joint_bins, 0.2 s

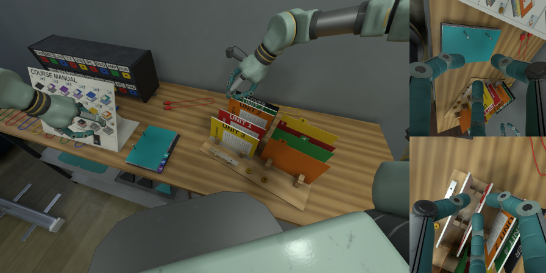R joints 121 46 -134 95 -65 54 -114, 557 -225 269, 18 42 -89, 63 -74 -23, 24, tips 0 -20 147, 18 10 147, -17 10 146. L joints 83 58 -80 105 -115 80 36, 546 254 234, 30 -34 -89, 94 25 23, 40, tips 0 28 147, 24 -14 146, -24 -14 146. Torso joints 424. Base. Head -13 52. Camera 99 -17 652, 60 -14 -79, -23 -97 0

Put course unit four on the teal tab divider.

124 126 133 119 84 156 126 43 128 128 128 128 128 128 128 128 128 128 128 128 128 128 128 128 73 128 128 128 128 128 128 128 128 128 128 128 128 128 128 128
